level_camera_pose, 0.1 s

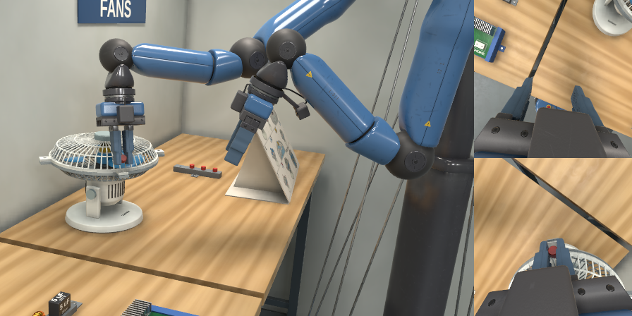R -224 330 1091, 12 97 -22, -87 0 -50, 14. L 15 268 992, -37 93 0, 1 0 100, 66. Base. Camera 1376, 2 27 96, 100 -8 0
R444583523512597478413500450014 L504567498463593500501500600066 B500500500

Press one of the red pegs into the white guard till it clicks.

R444582523513597478413500451000
